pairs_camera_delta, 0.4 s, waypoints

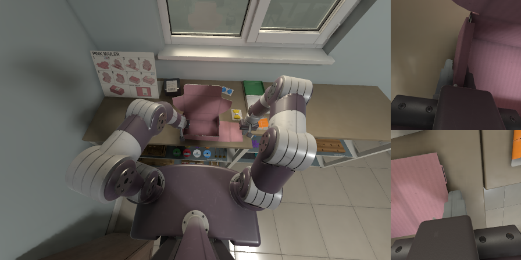R 311 16 838, 4 49 87, 100 5 -7, 0. L -80 -31 853, 2 6 100, 100 7 -3, 13. Base. Camera 751, 0 -49 -87

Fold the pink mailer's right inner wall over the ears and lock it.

R: position x=-3 y=-5 z=-9 rotation rx=+0.7 ry=-3.3 rz=+1.8 grip=+1 | L: position x=+0 y=+0 z=+0 rotation rx=+0.3 ry=-0.4 rz=+0.0 grip=-6 | base forward=+0 left=+0 turn_left=+0.0
